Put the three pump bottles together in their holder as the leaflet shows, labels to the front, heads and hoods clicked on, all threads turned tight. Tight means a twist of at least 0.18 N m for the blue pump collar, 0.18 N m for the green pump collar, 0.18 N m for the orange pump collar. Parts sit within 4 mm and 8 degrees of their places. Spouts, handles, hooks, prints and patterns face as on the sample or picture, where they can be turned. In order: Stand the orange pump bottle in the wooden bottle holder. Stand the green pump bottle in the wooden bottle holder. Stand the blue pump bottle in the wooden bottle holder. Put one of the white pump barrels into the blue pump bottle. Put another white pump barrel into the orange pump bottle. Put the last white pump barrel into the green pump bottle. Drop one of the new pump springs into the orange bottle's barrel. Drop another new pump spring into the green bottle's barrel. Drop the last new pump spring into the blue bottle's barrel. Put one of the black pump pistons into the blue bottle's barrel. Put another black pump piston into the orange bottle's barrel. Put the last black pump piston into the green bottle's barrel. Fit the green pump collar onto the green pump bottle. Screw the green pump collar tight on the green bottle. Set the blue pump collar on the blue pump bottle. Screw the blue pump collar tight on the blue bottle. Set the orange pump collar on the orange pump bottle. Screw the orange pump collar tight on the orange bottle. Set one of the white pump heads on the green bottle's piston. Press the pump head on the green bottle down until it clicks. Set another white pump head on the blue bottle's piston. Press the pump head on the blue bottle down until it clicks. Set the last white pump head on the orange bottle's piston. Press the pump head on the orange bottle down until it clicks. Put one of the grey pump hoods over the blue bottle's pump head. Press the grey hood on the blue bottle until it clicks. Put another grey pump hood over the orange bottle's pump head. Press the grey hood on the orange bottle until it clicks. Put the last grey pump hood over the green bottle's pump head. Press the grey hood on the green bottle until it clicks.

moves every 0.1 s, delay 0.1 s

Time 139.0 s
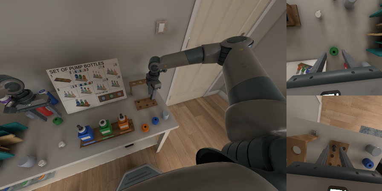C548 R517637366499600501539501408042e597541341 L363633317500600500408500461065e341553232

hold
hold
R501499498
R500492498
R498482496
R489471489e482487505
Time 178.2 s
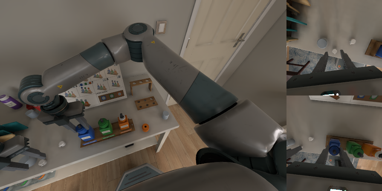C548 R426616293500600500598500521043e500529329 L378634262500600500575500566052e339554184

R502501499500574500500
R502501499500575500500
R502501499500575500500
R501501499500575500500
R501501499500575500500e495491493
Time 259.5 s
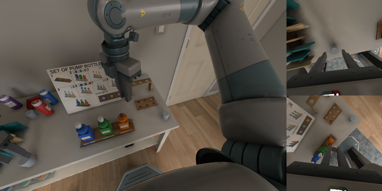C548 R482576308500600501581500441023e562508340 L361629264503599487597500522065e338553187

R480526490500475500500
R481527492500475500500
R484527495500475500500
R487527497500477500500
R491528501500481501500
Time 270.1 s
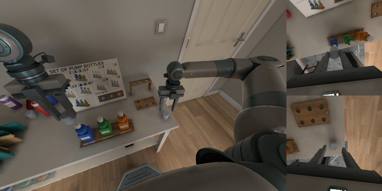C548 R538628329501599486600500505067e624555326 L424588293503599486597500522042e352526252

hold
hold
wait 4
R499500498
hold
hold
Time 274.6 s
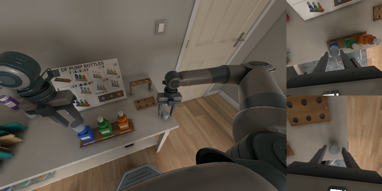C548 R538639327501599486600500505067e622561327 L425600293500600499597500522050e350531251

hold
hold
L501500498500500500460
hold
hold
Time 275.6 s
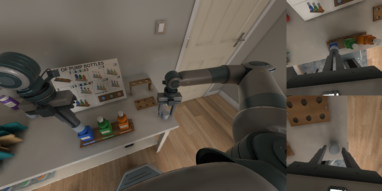C548 R538639327501599486600500505067e622561327 L425600293500600500597500522010e350531251

L501512498
L501514498
L501517498
hold
L501517498
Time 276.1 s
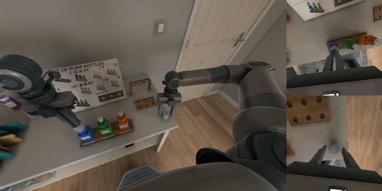C548 R537639327501599486600500505067e622561327 L424602294500600501597500523010e349533252

hold
L501516498
L501512498
L501507498e502505505
L501503498
L501500498
L501499498
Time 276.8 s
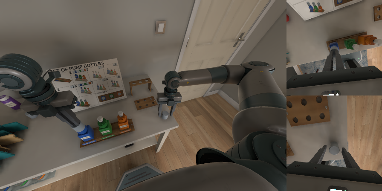C548 R537639327501599486600500505067e622561327 L424601293500600500597500523010e350531251

hold
hold
hold
hold
L501500498
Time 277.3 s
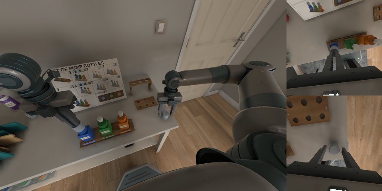C548 R538639327501599486600500505067e622560327 L425601293500600500597500522010e350531251

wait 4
L501501498
hold
hold
R500501499500500500471 L501500498500500500540
L501500498500500500540
L501500498500500500540
L501500499500500500523
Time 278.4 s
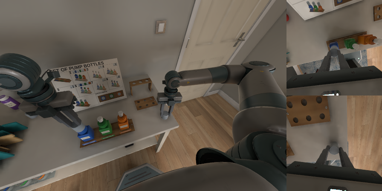C548 R538639327501599486600500505042e623560327 L425601293500600500597500523043e350531251

hold
hold
R499495498 L499495499
R498487498e493492507 L495485500
R492473496 L483477502501498500500
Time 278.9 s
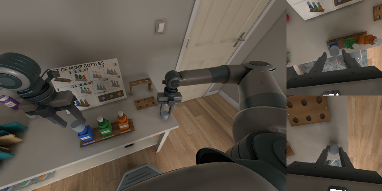C548 R537638326501599486600500505042e622560326 L424599293500600500597500522066e350530250

R484459492 L465474504501496500500
R473449487 L448477505500495500500
R463443484500500500500 L434482505500494500500
R456442482 L427488504500494500500e483513458
R452442481e444469530 L424492502500494500500e485515460
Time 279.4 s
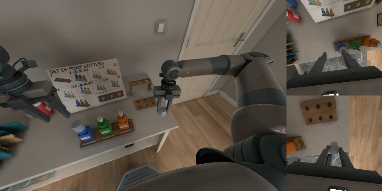C548 R529622324501599487600500505042e616553331 L408591295500600500596500528066e345531239

R450443481e440466528 L423495501500494501500e488513464
R449444481e438466525 L423496500500493501500
R448445482e437466521 L423497500500493501500
R446446483e436466517 L423498500500492501500
R445447484 L423499500501492501500
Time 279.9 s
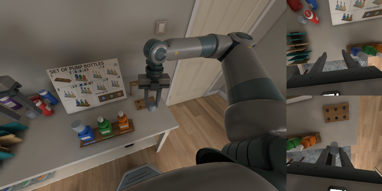C548 R508598317501599487600500505042e591535342 L376589296501600500593499537066e339536217

R443448485 L423501501501492501500
R441452484 L423502503501492501500
R439458483e431475503 L424504505500492502500
R440471482e433483501 L425509510500492502500
R445489482e439494501 L427514515500491502500
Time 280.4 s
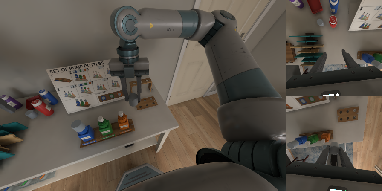C548 R485579311502599486600499505042e565521344 L346590298501600500588499547066e338540210

R457509486 L432521523500491501500
R471527493 L440528531500490501500
R484535499 L451537539500490502500
R493536502 L463544546501490502500e513509570
R498528502 L473550548501490502500
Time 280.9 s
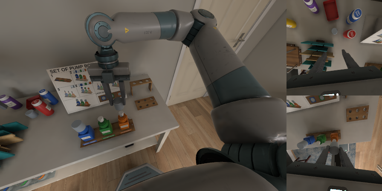C548 R473586309501599486600499505042e553522345 L324600308502600499582499557066e339541218

R500518501 L482555548501489502500
L488557542501490502500
L493555534501492502500
L495549525
R501500498 L497540517501497501500
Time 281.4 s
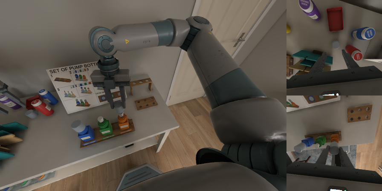C548 R473592309501599486600500505042e552527345 L316620324501600500574499567066e343547237

L499529510
L500517504
L502508501500500501500
hold
hold
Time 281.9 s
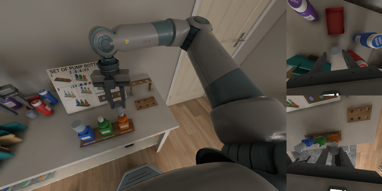C548 R473592309501599486600500505042e552527346 L315629327501600500573500568066e345552243

hold
hold
hold
hold
hold
R502500498
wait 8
R501506496 L502507500
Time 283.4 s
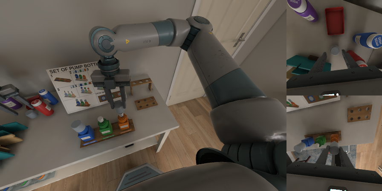C548 R473591309501599486600500505042e553527346 L315629328500600500573500568066e345552243

R501511495 L503514501
R501517495 L503520501
R501519496 L503522500
R501521497 L503521499
R501521498e500519504 L502518499
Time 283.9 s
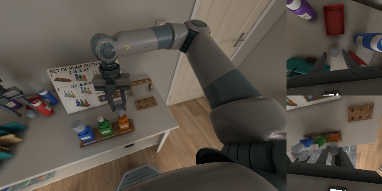C548 R473597308501599486600500505042e552531346 L315636328500600500573500568066e346555244

R501520498 L502512498
R501520499
R501519498 L502502498
R501516498
R501511498
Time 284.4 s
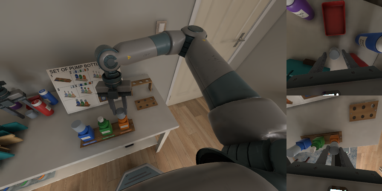C548 R473604308501599486600500505042e552534347 L315640328500600500573500568066e346557245

hold
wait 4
L502499499
L502499500
hold
hold
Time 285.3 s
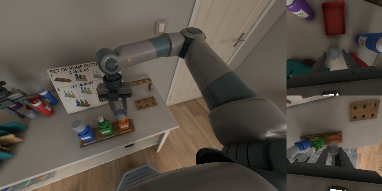C548 R473606308501599486600500505042e551536347 L315640329500600500573500568066e346557245

hold
hold
R501501499500500500510
R501501499500500500508
hold
hold
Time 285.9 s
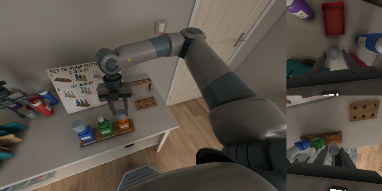C548 R473606308501599486600500505050e552536347 L315640329500600500573500568066e346557245

R501495498
R501487498501500501500
R500482499503500501500 L502499498
R500483499507500501500
R500488500510500500500
